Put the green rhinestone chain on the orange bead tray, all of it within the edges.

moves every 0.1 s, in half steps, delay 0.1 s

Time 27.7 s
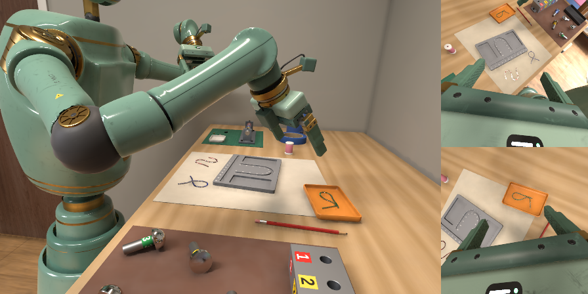C517 R544539387554579529547500412110e457525339 L490512472536567435414497449110e468517567

done
